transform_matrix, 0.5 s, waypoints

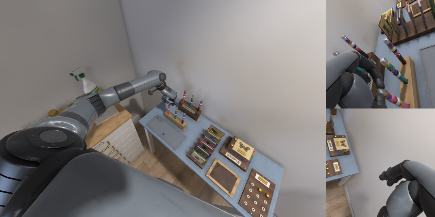R 253 -681 1362, -25 -12 -96, 93 24 -28, 96, tips 17 -13 122, 29 106 123, 6 107 125, -18 107 121. L 596 170 958, 1 0 -100, -13 99 0, 1, tips 17 -33 107, 25 -56 109, 6 -45 64, -14 -42 57. Base. Head 22 53. Camera 118 27 1560, 56 22 -80, 37 -93 0
right matrix: -0.259 0.932 -0.255 0.253 0.965 0.236 -0.117 -0.681 -0.049 -0.276 -0.960 1.362; gripper: 0.096; thumb: 0.017 -0.013 0.122; index: 0.029 0.106 0.123; middle: 0.006 0.107 0.125; ring: -0.018 0.107 0.121
left matrix: -0.991 -0.134 0.013 0.596 -0.134 0.991 -0.001 0.170 -0.012 -0.003 -1.000 0.958; gripper: 0.001; thumb: 0.017 -0.033 0.107; index: 0.025 -0.056 0.109; middle: 0.006 -0.045 0.064; ring: -0.014 -0.042 0.057
base: 0.000 0.000 0.000
head: 0.381 0.923

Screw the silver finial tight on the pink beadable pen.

right matrix: -0.259 0.931 -0.255 0.253 0.965 0.237 -0.117 -0.681 -0.049 -0.276 -0.960 1.362; index: 0.029 0.106 0.124
left matrix: -0.988 0.154 0.010 0.595 0.154 0.988 0.003 0.169 -0.009 0.004 -1.000 0.957; gripper: 0.000; thumb: 0.020 -0.050 0.099; index: 0.023 -0.039 0.098; middle: 0.006 -0.045 0.063; ring: -0.013 -0.043 0.056
head: 0.380 0.922
